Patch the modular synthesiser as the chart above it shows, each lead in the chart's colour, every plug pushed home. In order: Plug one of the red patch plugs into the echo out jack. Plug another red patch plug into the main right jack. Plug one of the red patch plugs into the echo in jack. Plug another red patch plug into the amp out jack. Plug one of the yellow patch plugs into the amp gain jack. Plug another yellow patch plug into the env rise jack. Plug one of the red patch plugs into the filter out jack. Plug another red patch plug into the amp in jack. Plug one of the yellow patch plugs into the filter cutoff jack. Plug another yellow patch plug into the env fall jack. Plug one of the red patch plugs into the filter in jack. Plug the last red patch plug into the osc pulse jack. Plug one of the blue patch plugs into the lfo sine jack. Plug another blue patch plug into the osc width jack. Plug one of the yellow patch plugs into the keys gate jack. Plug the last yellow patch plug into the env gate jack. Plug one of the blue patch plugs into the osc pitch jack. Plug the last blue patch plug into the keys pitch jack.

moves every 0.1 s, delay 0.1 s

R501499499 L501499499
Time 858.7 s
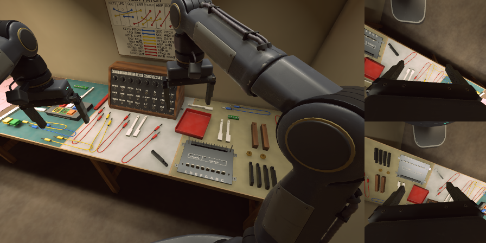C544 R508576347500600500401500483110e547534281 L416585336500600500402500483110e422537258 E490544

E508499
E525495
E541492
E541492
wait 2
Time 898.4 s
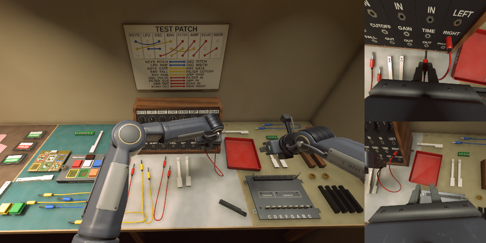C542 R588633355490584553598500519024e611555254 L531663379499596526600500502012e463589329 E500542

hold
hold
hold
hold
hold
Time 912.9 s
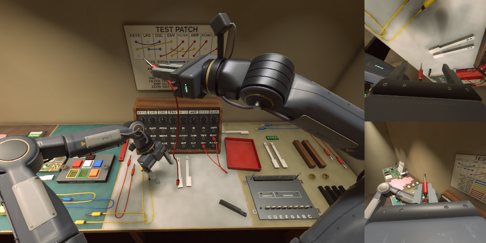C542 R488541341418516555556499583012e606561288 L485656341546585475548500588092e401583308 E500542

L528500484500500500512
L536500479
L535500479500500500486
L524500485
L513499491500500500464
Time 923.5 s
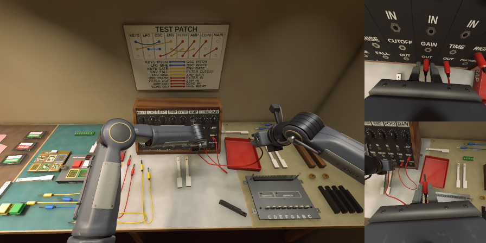C542 R575623355490585552598500519012e626575261 L517672389499590544600500502024e454587329 E500542

R477505515498503500500 L497472484501501500500
R467508523497503499500 L488463478e479475489
R462510527496504499500e480497554 L479462475499502499500e470472485
R461511528496505499500e477503556 L469466475498504499500e462472481
R460511528496505499500e474506555 L463471475498507499500
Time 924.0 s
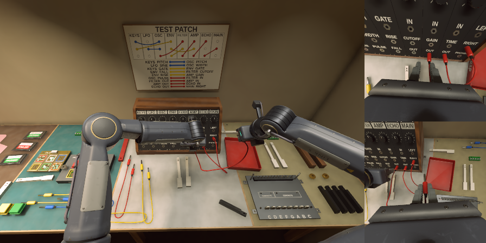C542 R563626364493587549599500514012e620572278 L513659381500590545600500500024e446577324 E500542

R460511527496504500500e471509552 L460475475500508500500
R459511528496504500500e468511551 L458475474502507501500
R460511528497504500500e466513547 L460476472505504501500
R461512528497504499500e463515544 L461475471507501500500
R466521523497504500500 L462476470506502500500
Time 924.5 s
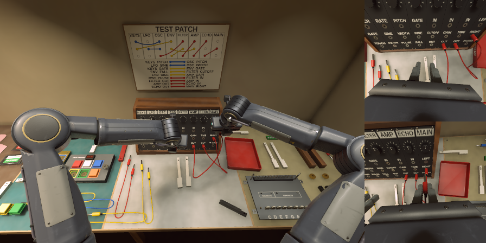C542 R543633379497591542600500506012e604576304 L494645368505588547599500489024e426562309 E500542

R473527517498503500500 L463477472503503500500
R485528515499502500500 L468480475502503500500
R495524514 L476484480501503500500
R500515509 L487491488
L496496495
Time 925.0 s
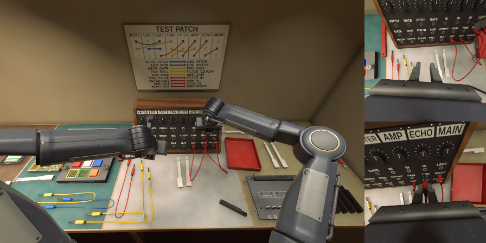C542 R532645390500592539600499501012e593585318 L477634355508585553599500485024e415549284 E500542

hold
hold
hold
hold
R501499499
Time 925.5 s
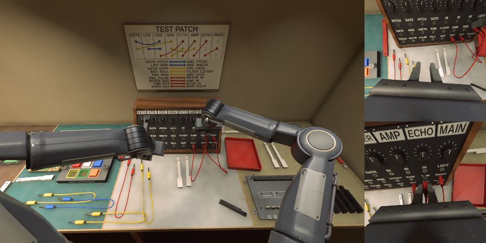C542 R531647391500592539600500501012e592586319 L476633353508585552599500484024e414548282 E500542

L501500499
R501499499
hold
hold
hold
R500502504
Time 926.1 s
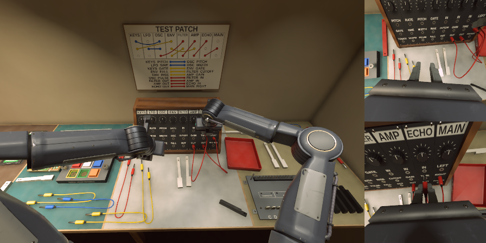C542 R532647391500592539600500501012e592586318 L476633353508585552599500484024e414548282 E500542

R500505509
R500506511499500500500
R500505510
R500503505
R500500501501500500500
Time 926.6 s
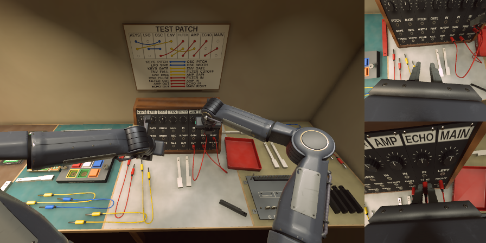C542 R532649395500593538600500501012e590588321 L476633353508585552599500484024e414548282 E500542

R500499499
hold
R500500500
R500503506
R500507513
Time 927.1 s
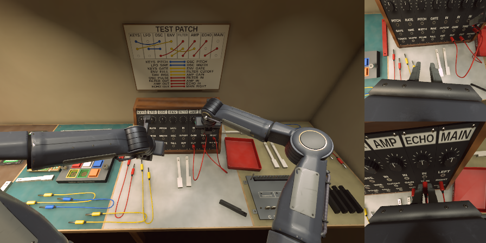C542 R532650396500592538600500501012e590588321 L476633353508585552599500484024e414548282 E500542

R500510518
R500510518
R500509515
hold
R500503505
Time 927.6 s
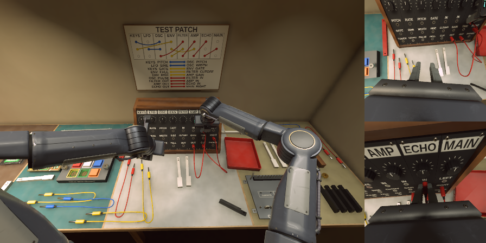C542 R532652401500593536600499501012e586592325 L476633354508585552599500484024e414549284 E500542

R500501501
R500500500
hold
hold
hold
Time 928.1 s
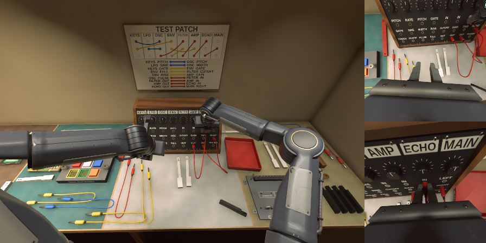C542 R532652400500593537600499501012e587591323 L476633354508585552599500484024e414548283 E500542

R500500501501499501512
hold
R500500501501500500500
hold
hold
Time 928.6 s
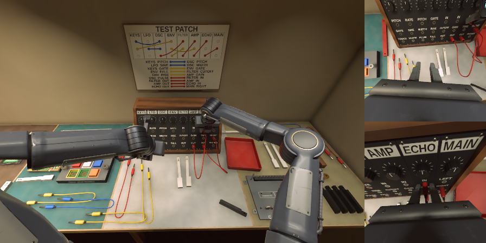C542 R532652400499593538600500502023e588591323 L476633354508585552599500484024e414548282 E500542

hold
R500496497
R500486492
R501473485e508488492
R503465475502499500500
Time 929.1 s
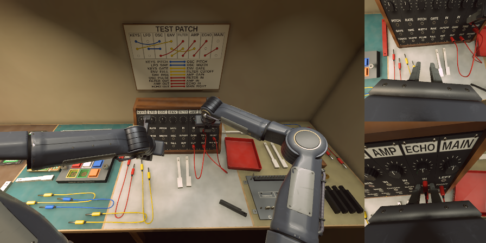C542 R532649398500592538600500502024e588590322 L476633353508585552599500484024e414548282 E500542

R507466467502498500500
R510472460503496500500
R512477455503496500500
R512481453504496501500
R512482454504495501500e527482462
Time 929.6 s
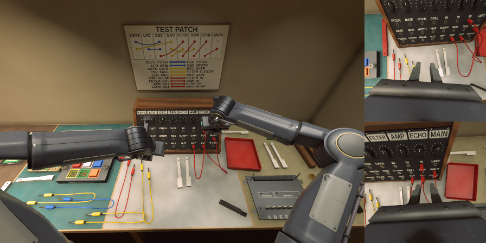C542 R536635382498590543600500506024e599578310 L476634353508585552599500484024e414548282 E500542

R513483453504495501500e525483459
R513483453504495500500e522482456
R512483453504495500500e519482453
R512483454503495501500e517485451
R511486461503496501500e514490456
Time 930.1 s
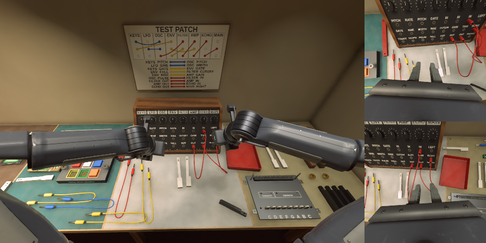C542 R543625355492586550599499516024e612567287 L476633354508585552599500484024e414548283 E500542

R508489470e511496467
R504494483501499500500e507500482
Re503501494
R500499499
hold
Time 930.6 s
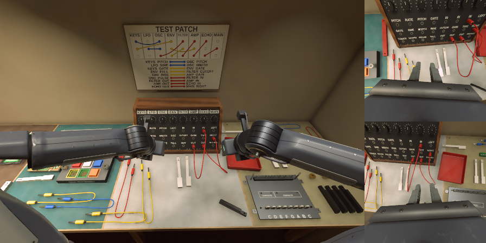C542 R546621345490585552598500519024e617564272 L476633354508585552599500484024e414548283 E500542

hold
B497505500
B492514500
B485525500
B479535501
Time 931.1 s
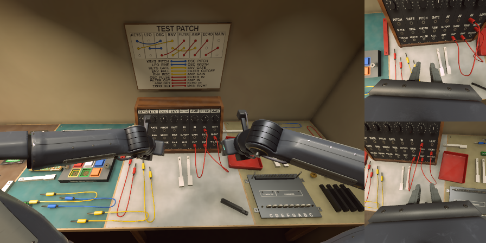C542 R545621345490585552598500519024e617564272 L475633353508585552599501484024e414548283 E500542

B475544501
B471551501
B468555501
B467557501
B466558501
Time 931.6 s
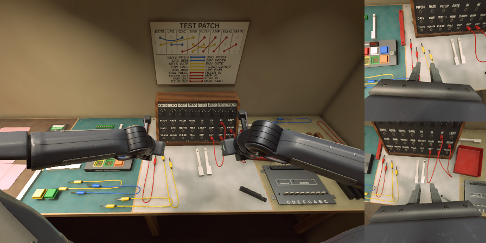C542 R546621345490585552598500519024e620564274 L476633354508585552599500484024e417548284 E500542

B467556501
B469553501
B472549501
B476541501
B480533501
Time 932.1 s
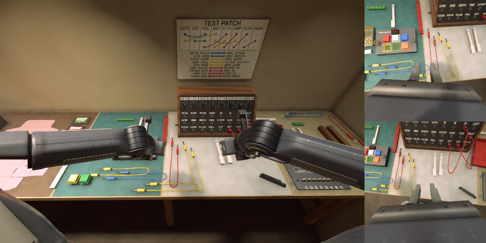C542 R546621346491585552598500519024e619564274 L476633354508585552599500484024e417548284 E500542

B486523500
B493513500
hold
L502500500500500500500
hold
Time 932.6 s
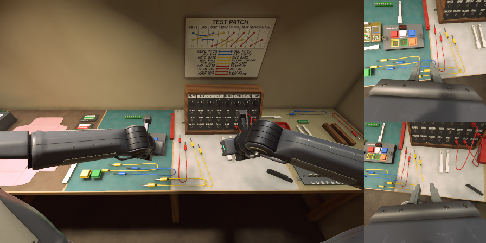C542 R546621346491585552598500519024e617564272 L476633354508585552599500484024e414548283 E500542

L499499498
hold
hold
hold
R491505498501495500500 L486499501
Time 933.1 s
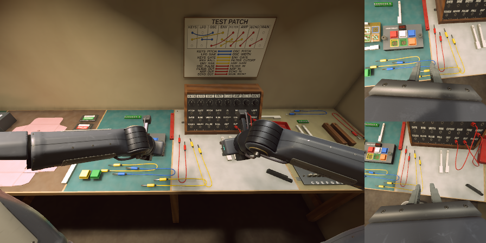C542 R546621345490585552598500519024e617564272 L476633354508585552599500484024e414548282 E500542

R482511497503489501500 L472499503
R475517497504484501500 L459500504
R473519497504483501500 L454500505
R471519497504482502500 L451500506
R470520496504482503500 L452499506
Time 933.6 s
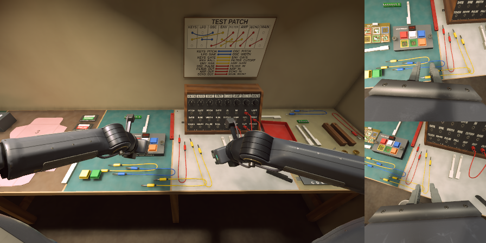C542 R535628345477582553592499540024e618569278 L459633356508585552599500484024e410547273 E500542

R471520496504482503500e504525524 L460500505
R471520496504482503500e503527525 L469499504
R472519497504482503500e501527524 L483499502
R471519497504482503500e500527524
R472520496504482503500e499529524
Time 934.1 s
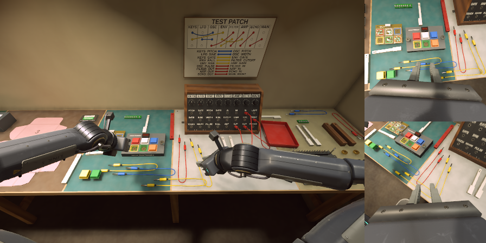C542 R520639343457577547574500568024e619580290 L443633358509585552599500484024e407547266 E500542

R472520497503482504500
R472520497503482504500
R472519497503482504500
R471519496502482504500e493532521
R472519496502482504500
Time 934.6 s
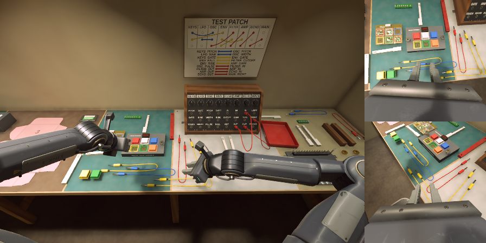C542 R507649342440571536550499586024e617596302 L443634358508585552599500484024e407547266 E500542

R472519497502482504500
R472519497501482505500
R471520497501482505500
R470522497501482505500e481543518
R468527497501485504500e477542518
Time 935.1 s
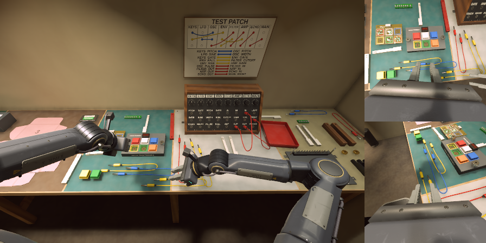C542 R490661341425565513517500599024e610613312 L443633358508585552599500484024e407547266 E500542

R466531497501487503500e471541518
R470531498501492502500
R478524499500497501500
R488515499500499500500
hold
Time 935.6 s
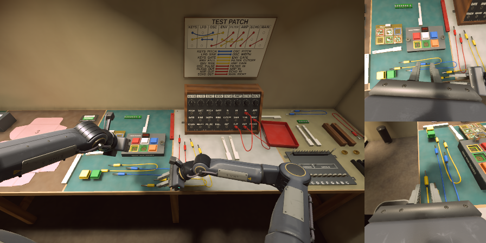C542 R475675340421561500501500600024e598631320 L443634358508585552599500484024e407547266 E500542

hold
hold
R500499499
R498500499
R490506501500499500500
R481513502500498500500
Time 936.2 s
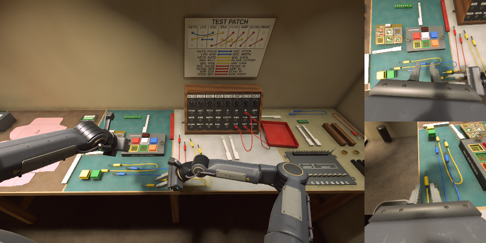C542 R475676340421562501501500600024e596631321 L443634358508585552599500484024e407547266 E500542

R479516501
R483514500501499500500
R491509499
hold
hold
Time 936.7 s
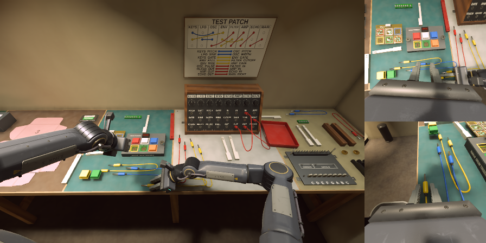C542 R466683341421562499498499600024e588635324 L443634358508585552599500484024e407547266 E500542

R500499499500500500476
hold
hold
hold
hold
hold
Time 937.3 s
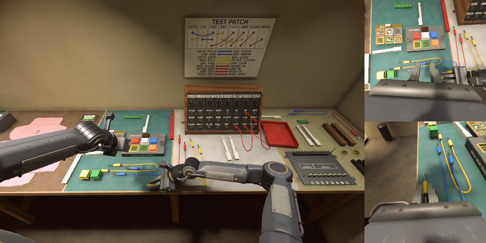C542 R466683341421562499498500600012e588635325 L443634358508585552599500484024e407547266 E500542

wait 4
R503483500
R506467501500501501500e508484500
R509457504500503502500e513480498
R511454506500505503500e516480496
R512453507500506504500
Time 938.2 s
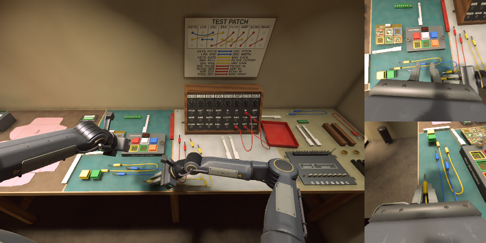C542 R468672342421561501500500600012e591630324 L443634358508585552599500484024e407547266 E500542

R513453507500507505500
R515455507500507505500 L500499499
R519457508501506504500
R526461509501506504500
R533468508501507505500
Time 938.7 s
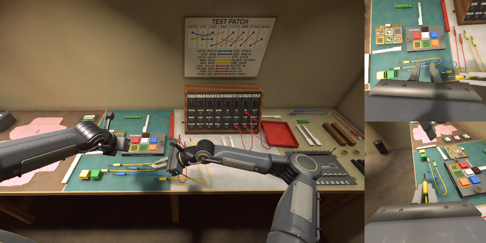C542 R476648346417555510512499599012e600617320 L443633358508585552599500484024e407547265 E500542

R539475507501507505500
R542480507501506504500e532508471
R544483507501506504500
R544484507501506504500
R545484507501506504500
